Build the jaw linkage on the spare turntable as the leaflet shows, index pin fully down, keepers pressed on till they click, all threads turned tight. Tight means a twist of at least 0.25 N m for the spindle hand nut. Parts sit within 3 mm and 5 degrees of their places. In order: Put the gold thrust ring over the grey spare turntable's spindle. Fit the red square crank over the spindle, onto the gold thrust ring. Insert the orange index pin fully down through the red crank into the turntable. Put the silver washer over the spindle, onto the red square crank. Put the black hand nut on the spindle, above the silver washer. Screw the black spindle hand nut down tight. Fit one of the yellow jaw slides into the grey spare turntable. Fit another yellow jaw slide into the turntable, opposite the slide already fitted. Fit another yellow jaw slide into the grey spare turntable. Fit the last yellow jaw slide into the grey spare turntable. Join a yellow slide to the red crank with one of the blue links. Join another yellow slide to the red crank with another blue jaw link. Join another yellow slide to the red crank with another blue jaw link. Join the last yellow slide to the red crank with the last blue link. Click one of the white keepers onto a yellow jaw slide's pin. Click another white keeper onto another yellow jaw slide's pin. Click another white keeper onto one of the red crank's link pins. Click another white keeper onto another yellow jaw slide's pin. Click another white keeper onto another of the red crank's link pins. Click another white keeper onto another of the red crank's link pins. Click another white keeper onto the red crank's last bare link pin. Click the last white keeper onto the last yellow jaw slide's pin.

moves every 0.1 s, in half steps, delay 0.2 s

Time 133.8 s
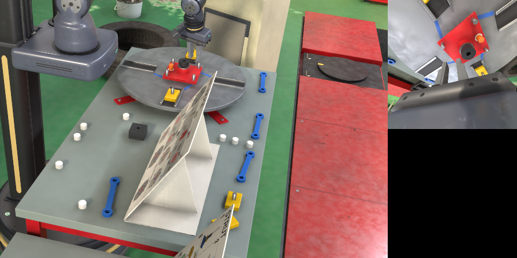C534 R523723685510597520414499551021e469596674

B500492500
B499478500
B498463500
B497451500
B497445500
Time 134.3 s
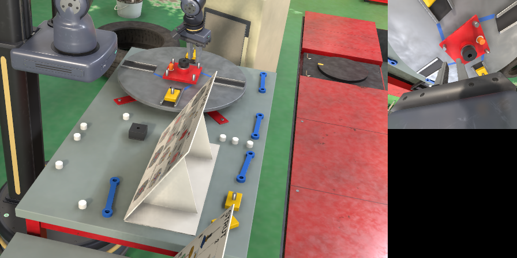C534 R522723680510597520414499551021e467596666

B497443500
B497447499
B498457499
B499470500
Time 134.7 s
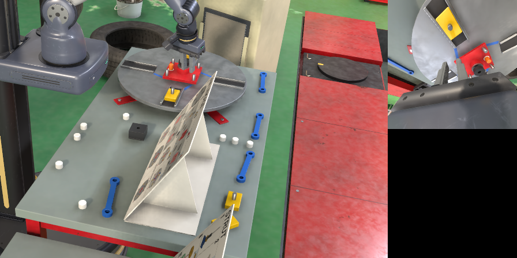C534 R516723656510597520414499551021e461596643

B500485500
B506497500
B519501500
B534501500
